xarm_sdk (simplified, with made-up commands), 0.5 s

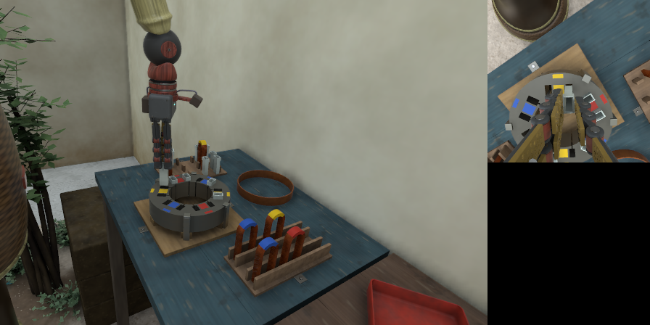R 500 0 164, 0 0 -100, 50 86 0, 15. Base. Camera 245 -685 509, 55 72 -42, 82 -56 10
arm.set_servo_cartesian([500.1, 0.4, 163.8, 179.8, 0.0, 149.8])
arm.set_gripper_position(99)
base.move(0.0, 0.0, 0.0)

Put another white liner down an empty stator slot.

arm.set_servo_cartesian([500.8, 0.8, 153.7, 179.8, -0.1, 149.8])
arm.set_gripper_position(63)
base.move(0.1, 0.0, 0.0)
